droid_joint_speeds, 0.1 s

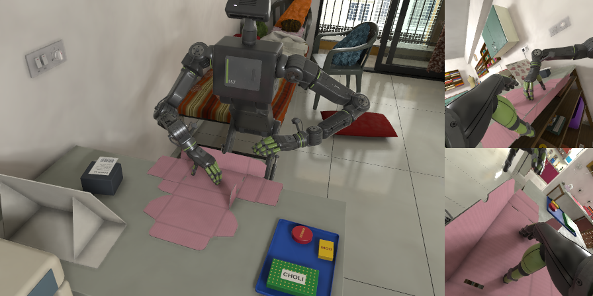R joints 43 18 -41 85 68 -80 -46, 484 -26 795, 2 3 -100, 6 100 3, 96, tips 15 -10 124, 21 104 125, 4 105 125, -12 105 122, -28 103 103. L joints -20 64 -7 125 138 -19 -71, 366 171 878, 29 -67 -69, -61 43 -67, 96, tips 15 12 123, 21 -105 124, 4 -106 125, -12 -107 122, -28 -102 104. Torso joints 367. Base. Camera 1591 382 1703, -80 -25 -55, -31 95 3

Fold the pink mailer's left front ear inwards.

[0.00, 0.01, 0.00, 0.01, 0.00, 0.00, 0.00, 0.13, 0.000, 0.000, 0.000, 0.000, 0.000, 0.000, 0.000, 0.000, 0.000, 0.000, 0.000, 0.000, 0.000, 0.000, 0.000, 0.04, -0.02, 0.05, -0.19, 0.06, -0.23, 0.03, 0.00, 0.000, 0.000, 0.000, 0.000, 0.000, 0.000, 0.000, 0.000, 0.000, 0.000, 0.000, 0.000, 0.000, 0.000, 0.000, 0.000, 0.000, 0.000, 0.00]
